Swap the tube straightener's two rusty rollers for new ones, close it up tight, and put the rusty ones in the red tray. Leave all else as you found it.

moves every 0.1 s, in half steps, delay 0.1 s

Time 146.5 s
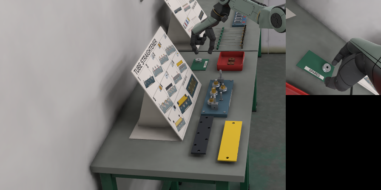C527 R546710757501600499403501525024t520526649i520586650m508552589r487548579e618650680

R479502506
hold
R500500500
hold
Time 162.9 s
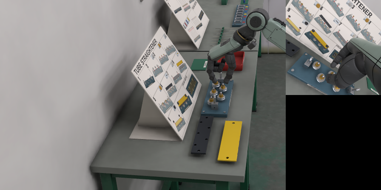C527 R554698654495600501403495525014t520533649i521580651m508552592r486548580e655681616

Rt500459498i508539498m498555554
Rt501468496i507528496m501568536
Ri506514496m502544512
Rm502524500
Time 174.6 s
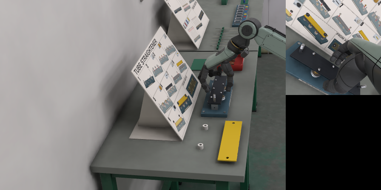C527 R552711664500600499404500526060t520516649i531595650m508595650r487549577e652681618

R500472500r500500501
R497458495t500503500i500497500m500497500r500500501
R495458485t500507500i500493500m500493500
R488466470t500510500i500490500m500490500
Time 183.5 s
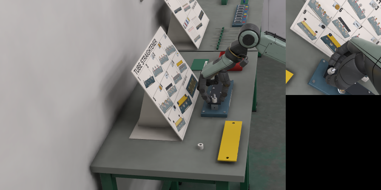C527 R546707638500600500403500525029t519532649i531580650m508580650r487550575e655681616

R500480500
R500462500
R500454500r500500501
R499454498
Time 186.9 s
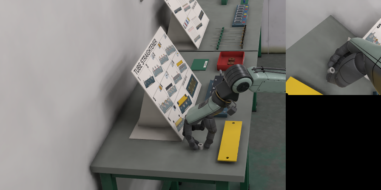C527 R527719582500600500403500525014t519540649i531572650m508573650r487549580e636679609

Rt501502499i499497499m500498499r500500499
Rt501507497i499497498m500498498r500500497
Rt501510497i499496498m500497498r500500496
Rt501507498i499497499
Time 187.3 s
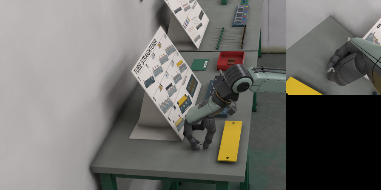C527 R527719582500600500403500525008t520543648i531570650m508570649r487549578e636679609

Rt500504499m500498499r500500497
R500496500r500500497
R500480500i500497499r500500497
R501464502r500500497
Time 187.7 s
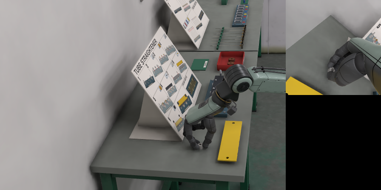C527 R527718582500600500403500525008t519543648i530569650m508570649r487549574e636679609

R505460515r500501497
R510464533
R517472552t500506498m500497499r500501497
R522478567
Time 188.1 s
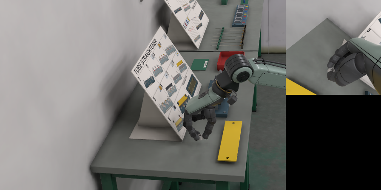C527 R528710587499600500403500525008t520543648i531569649m508571649r487550571e637680611

R527478582m500496499r500501498
R531474594t500506498i499497499
R533474598t500507498m500495498r500502499
R533474598
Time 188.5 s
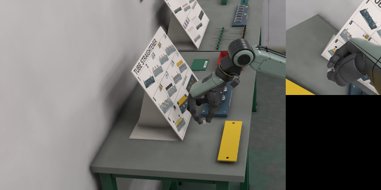C527 R534704606499600499403500525007t520544648i531569649m508571650r487551568e644681615

R533474598
R533476598
R532482600
R532488600
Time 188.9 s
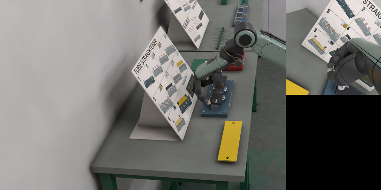C527 R540699626499600499403500525007t520544648i530568649m508570650r487552568e647681617

R534494599
R534498599
R532502600
R533502602
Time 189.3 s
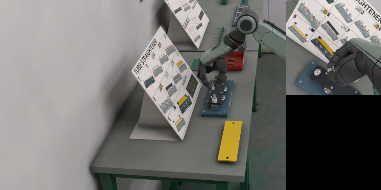C527 R548698651499600499403500525007t520544648i530568649m508570650r487552568e648681619

R533500602
R532500600
R533502598
R530502592
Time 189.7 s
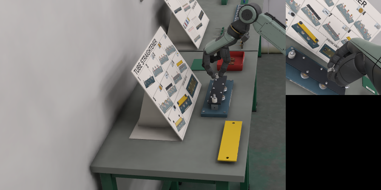C527 R555698674499600499403500525007t519543648i531569649m508570650r487552568e644681625

R525500573
R517498552
R508500525
hold
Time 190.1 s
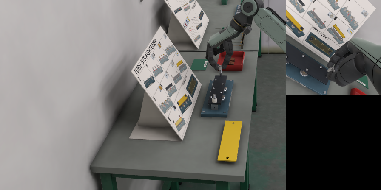C527 R559698688499600499403500525007t519543648i531569650m508570650r487552568e642680629

hold
hold
hold
hold
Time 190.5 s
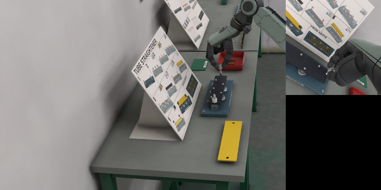C527 R559698689500600500403500525007t519543648i531569650m508570650r487552568e642680630

hold
R503500501
R503502501
R502506499
R500510500
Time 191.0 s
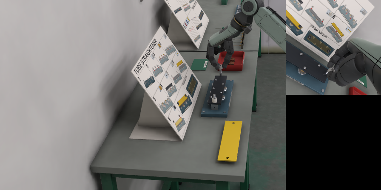C527 R560699689500600500403500525007t519543648i531569650m508570650r487552568e642680629

R500512500
R500512500
R500510500
R500510500
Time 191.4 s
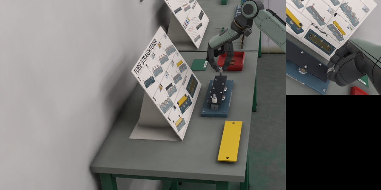C527 R560701689500600500403500525007t519543648i531569650m508570650r487552568e643680629

R500512500
R500512500t499507498i500497499m499495497
R500510500
R500510500
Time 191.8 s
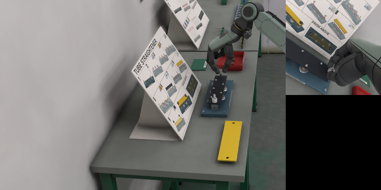C527 R559704689500600500403500525007t519543648i531569649m508570649r487552568e644680628

R502514499
R500500500
hold
hold
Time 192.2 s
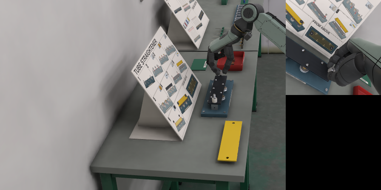C527 R559704689500600500403500525007t519543648i531569649m508570649r487552568e644680628

hold
hold
hold
hold
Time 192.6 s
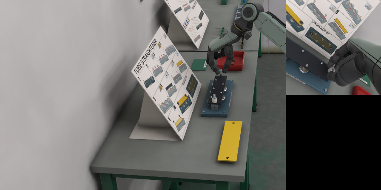C527 R559704689500600500403500525007t519543648i531569649m508570649r487552568e644680628

R500498500
hold
R500502500
R500508500
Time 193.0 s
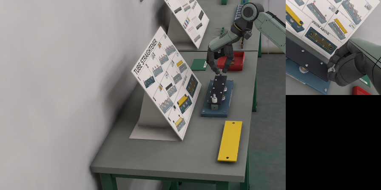C527 R559704689500600500403500525007t519543648i531569649m508570649r487552568e644680628

R499512498t500508498m500496499
R500500500
hold
hold
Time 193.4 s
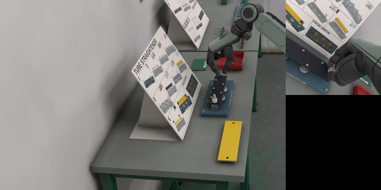C527 R559704689500600500403500525007t518543648i531569649m508570649r487552568e644680628

hold
hold
hold
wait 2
R500502500
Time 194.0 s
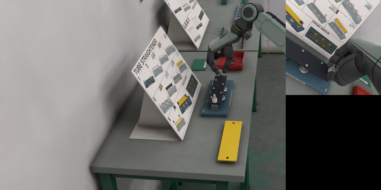C527 R559704689500600500403500525007t518543648i531569649m508570649r487552568e644680628

R500504500
R500504500
R500504500
R500504500t502508498
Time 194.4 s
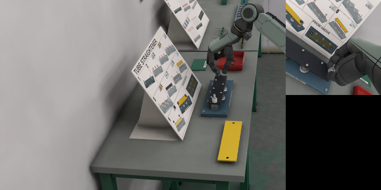C527 R560705689500600500403500525007t518543648i531569649m508570649r487552568e644680627

R500504500
hold
R500504500
hold
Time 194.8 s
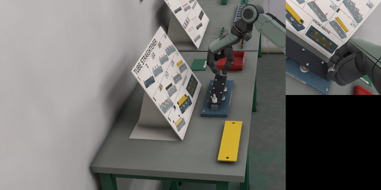C527 R560706689500600500403500525007t519544648i531569650m508570649r487552568e644680627

R499504498
hold
R500504500
R500504500
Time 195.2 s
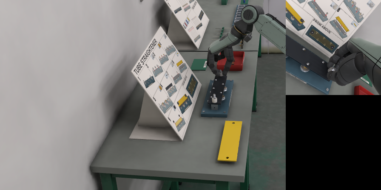C527 R560706689500600500403500525007t519544648i531570650m508570649r487552568e644680627

R500504500
R500504500
hold
R500502500
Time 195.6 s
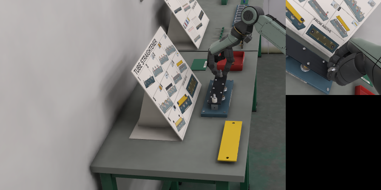C527 R560707689500600500403500525007t519544648i531570650m508570649r487552568e645680627

R500504500
R500504500
R500504500
hold
Rt500507497i499496499m500497499
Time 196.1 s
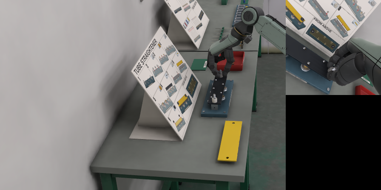C527 R560708689500600500403500525007t519544648i531570650m508570649r487552568e645680627

R498502501
R498500501
R500500500
R501498502t500507498i499497499
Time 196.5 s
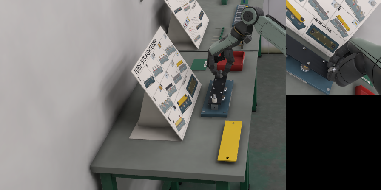C527 R559708689500600500403500525007t519543648i531569650m508570649r487552568e645680627

R503496501t500505499i499498500m500498500
R502498499
R502502499m500498499
Ri499497499
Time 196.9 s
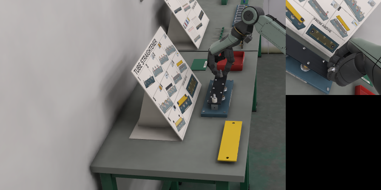C527 R560707689500600500403500525008t519543648i531570650m508570650r487552568e645680627

R500504500
R500504500
R502504499m500497499
Rt500506498i499496499
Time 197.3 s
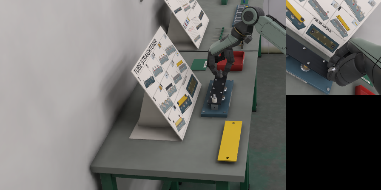C527 R560708689500600500403500525008t519543648i531570650m508570649r487552568e645680627

R502502499t500507498m500496499
R501500497
R499502498t500507498i499495498m500496498
hold
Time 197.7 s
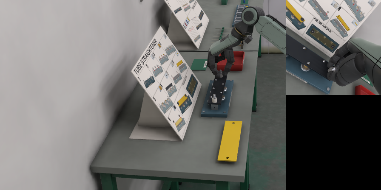C527 R560708689500600500403500525007t519544648i531570650m508570650r487552568e645680626

R502504499
Ri499496499
R500506500
R499504498
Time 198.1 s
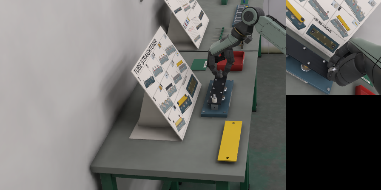C527 R560708689499600500403499525007t518544648i531569650m508570649r487552568e645680626

R499502498
R498502501
R498500501
R496498502
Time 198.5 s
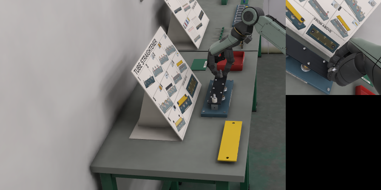C527 R559708689500600500403500525007t518543648i531569650m508570649r487552568e645680627

R497498504t501505498i500498499m500498499
R500496504
R499496503m500499500
R498498501t500506498
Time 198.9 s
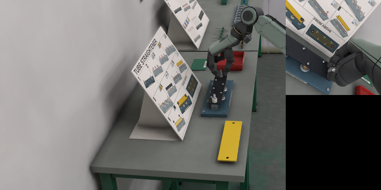C527 R559707689500600500403500525008t519542648i531569650m508569649r487552568e644680627

R500500500t500508498m500498500
R500502500t500509498i499497499m500497499
R498504501t501508498
R498506501
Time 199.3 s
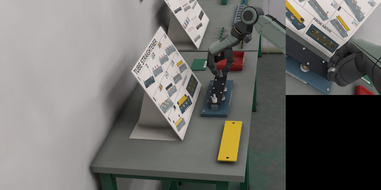C527 R559707689500600500403500525007t519543648i531569650m508569649r487552568e645680627

Rt501508498
hold
R501504502
R502502504
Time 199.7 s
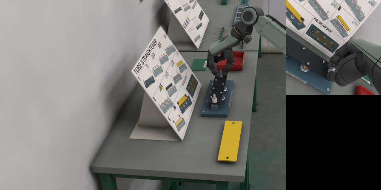C527 R559708689500600500403500525007t519543648i531569650m508569649r487552568e645680627

R501500502
R500502500
R500504500
hold
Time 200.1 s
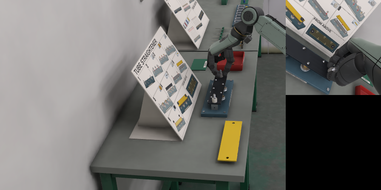C527 R560708689500600500403500525007t519543648i531569650m508569649r487552568e645680627

hold
R503504501
R504502500
R504500500
R504498500
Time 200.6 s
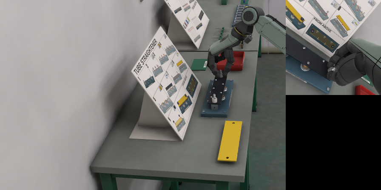C527 R560708689500600500403500525007t519544648i531570650m508570649r487552568e645680627

R501498497
R499500498t499506498i499494498
R499502498t499505498
R502504499i499495499m500497499
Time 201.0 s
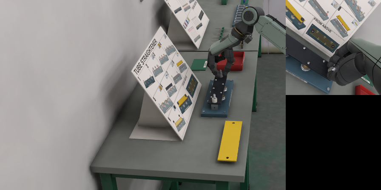C527 R560708689500600500403500525007t519544648i531570650m508570650r487552568e645680626

R502506499i499496499
Rt500506498
R502506499t501507498m500496499
hold
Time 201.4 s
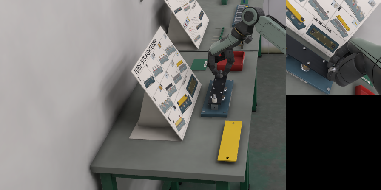C527 R560708689499600500403499525007t518543648i531569650m508570650r487552568e645680626

Rm500496498
R500504500
hold
R502502499
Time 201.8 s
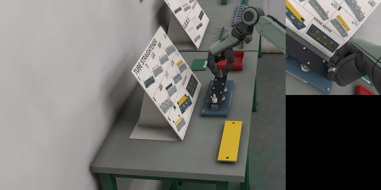C527 R560708689499600500403499525007t518543648i531569650m508570649r487552568e645680626

R503500496
hold
R502500495
R501498497
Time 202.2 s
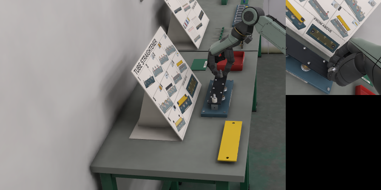C527 R560708688500600500403500525007t518544648i531569650m508570649r487552568e645680626

R499500498
hold
R500502500
R500504500
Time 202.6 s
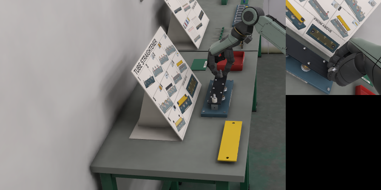C527 R560708688500600500403500525007t518544648i531569650m508570649r487552568e645680626

R499506498
R501504497
R500502496
R497500499
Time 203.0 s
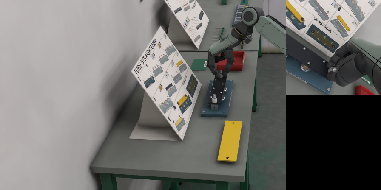C527 R560708688499600500403499525007t518544648i531569650m508570649r487552568e645680626

R497502499
hold
R500504500
R500506500
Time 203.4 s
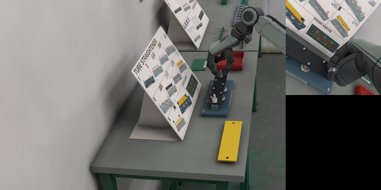C527 R559708688500600500403500525007t518543648i531569650m508570649r487552568e645680627

R497506499
R497504499
R497502499t502508498
R500502500
hold
